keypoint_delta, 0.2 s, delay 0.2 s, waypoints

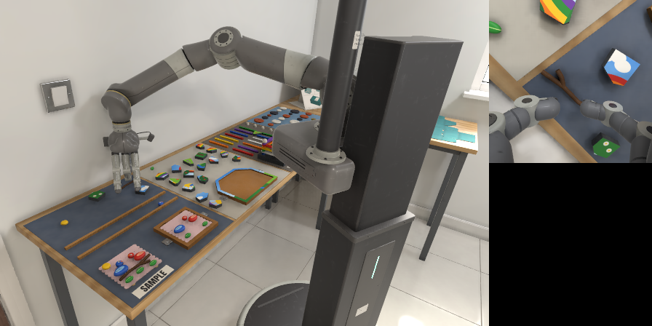R -395 577 1000, 2 100 -5, 30 -5 -95, 23, tips 0 -25 158, 30 122 159, 0 22 161, -30 124 157. Base. Camera 1414, 2 45 89, 100 -4 0

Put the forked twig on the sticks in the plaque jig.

R502520499499500499500500499t500500500i500504496m500499500r500500500 B500500500
